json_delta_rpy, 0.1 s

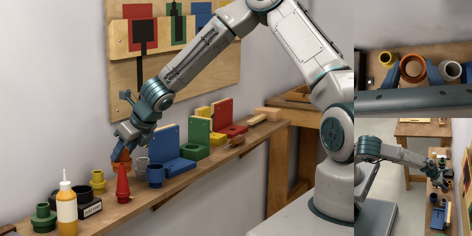R 679 49 99, 58 6 -81, 11 -99 0, 44. Camera -246 876 512, 64 -73 -25, -76 -65 -1

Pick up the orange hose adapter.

{"arm": {"position": {"x": 1.5, "y": 11.2, "z": 17.9}, "rotation": {"roll": 0.0, "pitch": 0.0, "yaw": 1.0}, "grip": 0.31}}
